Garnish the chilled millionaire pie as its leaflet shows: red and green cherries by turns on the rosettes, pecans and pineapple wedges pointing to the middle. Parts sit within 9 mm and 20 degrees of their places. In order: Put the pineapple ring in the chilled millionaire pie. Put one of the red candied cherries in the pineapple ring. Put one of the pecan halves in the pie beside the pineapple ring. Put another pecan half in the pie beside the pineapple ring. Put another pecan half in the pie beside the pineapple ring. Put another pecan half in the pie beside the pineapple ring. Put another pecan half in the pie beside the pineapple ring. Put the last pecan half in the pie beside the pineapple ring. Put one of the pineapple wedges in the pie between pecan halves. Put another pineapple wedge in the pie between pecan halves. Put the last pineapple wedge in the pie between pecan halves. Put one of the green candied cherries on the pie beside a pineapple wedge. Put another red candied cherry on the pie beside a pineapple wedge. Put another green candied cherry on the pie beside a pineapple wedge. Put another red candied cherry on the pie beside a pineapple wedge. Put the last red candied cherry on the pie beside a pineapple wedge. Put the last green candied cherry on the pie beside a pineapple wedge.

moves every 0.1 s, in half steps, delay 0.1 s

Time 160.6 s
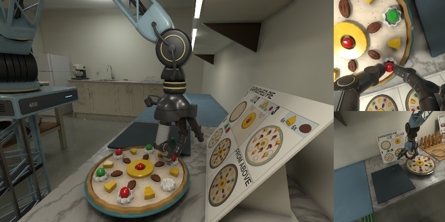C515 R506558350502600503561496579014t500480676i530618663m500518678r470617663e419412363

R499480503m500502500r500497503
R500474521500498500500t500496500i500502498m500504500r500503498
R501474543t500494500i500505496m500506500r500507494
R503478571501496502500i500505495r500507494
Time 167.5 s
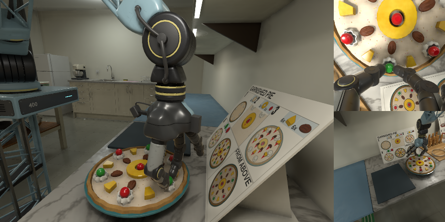C515 R503559325502600502554497584013t500481676i530618662m500518679r470618662e416416351

hold
R500492500t500498500m500501500
R498482501t500498500m500502500
R498466501t500495500i500502499m500505500r500502499
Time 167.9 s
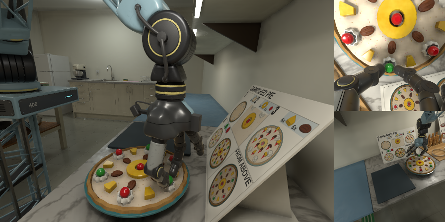C515 R503557325502600502554497584016t500479676i530618662m500519679r470618662e415415351

R495454503t500494500i500504497m500506500r500504497
R481442511i500505496r500505496
R463436521r500504497
R443440530m500501499r500503497
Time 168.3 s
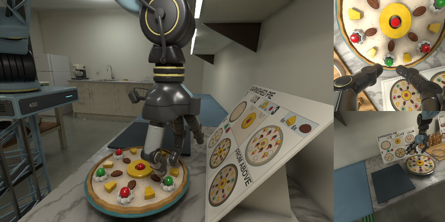C515 R500547327502600502553497584027t500474676i530622659m500524679r470622659e408407355

R429450537i500502498
R421458540r500501499
R422462541i500501499
R429464537
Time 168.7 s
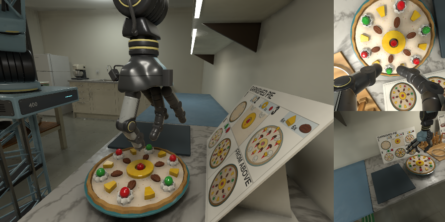C515 R485537335503600502553497585028t500473676i530624657m500525678r470625657e395395364

R441466531
R459470521
R476476514
R490486506
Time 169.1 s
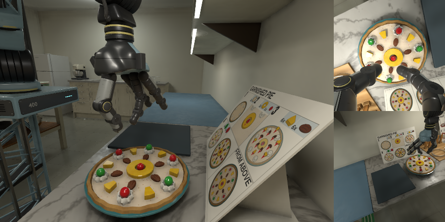C515 R474530340503600502553497584028t500473676i530625657m500525678r470625657e386389370

hold
hold
hold
hold
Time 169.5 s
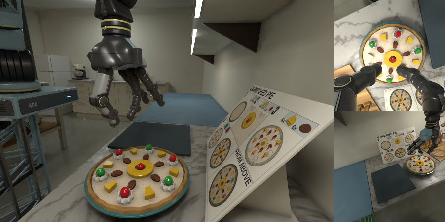C515 R473529341502600502553497584028t500473676i530625657m500525678r470625657e385389370

hold
hold
hold
hold
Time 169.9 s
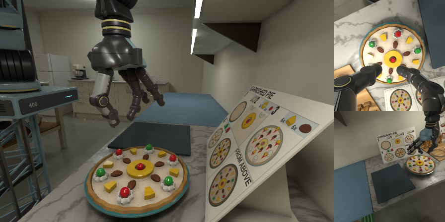C515 R473529341502600502553497584028t500473676i530625657m500525678r470625657e385389370

hold
hold
hold
hold
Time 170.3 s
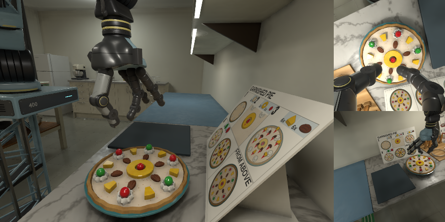C515 R473529341502600502553497584028t500473676i530625657m500525678r470625657e385389370

done
